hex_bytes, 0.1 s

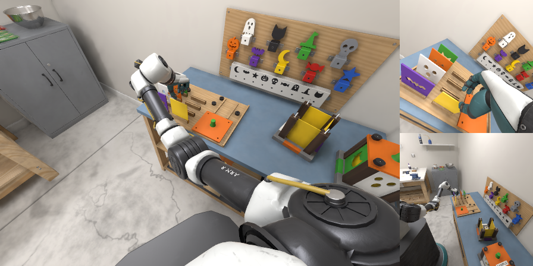R -92 461 604, 3 100 8, 50 -8 86, 26, tips 15 26 124, 23 67 125, 6 68 125, -10 40 66, -21 39 59. Base. Head -29 49. Camera 642, 1 77 63, 100 -2 0

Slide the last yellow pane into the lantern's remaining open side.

8007F882C800800800B97800800800800800800800800800800800800800800800800800800800800
